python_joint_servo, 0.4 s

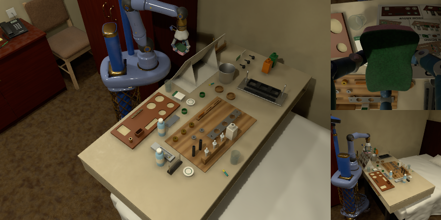R joints -7 -17 -32 116 -10 79 -30, 289 -154 1185, -1 0 -100, 99 14 -1, 55, tips 0 -34 147, 31 19 148, -31 18 147. Torso joints 576. Base. Camera 72 -1705 2332, 4 67 -74, 99 -11 -5
arm.servo_j([-0.127, -0.301, -0.560, 2.033, -0.168, 1.377, -0.523])
arm.gripper.move(0.055)
arm.move_thumb(0.000, -0.034, 0.147)
arm.move_index(0.031, 0.019, 0.148)
arm.move_middle(-0.031, 0.018, 0.147)
torso.move(0.576)
base.move(0.000, 0.000, 0.000)

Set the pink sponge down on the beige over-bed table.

arm.servo_j([-0.291, -0.123, -0.469, 1.906, -0.049, 1.351, -0.721])
arm.gripper.move(0.040)
arm.move_thumb(0.000, -0.030, 0.146)
arm.move_index(0.026, 0.015, 0.146)
arm.move_middle(-0.026, 0.016, 0.146)
